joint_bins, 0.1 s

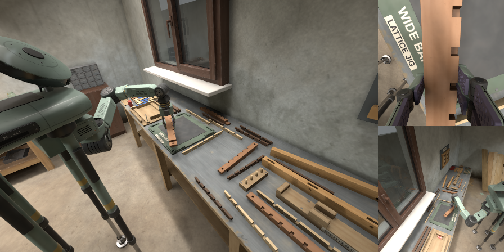R joints -45 108 78 117 70 92 -120, 629 -116 112, 3 1 -100, 72 -69 1, 44. Torso joints 565. Base. Camera -32 -827 672, 66 55 -52, 58 -81 -12

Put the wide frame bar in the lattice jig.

114 128 128 132 128 126 115 72 128 128 128 128
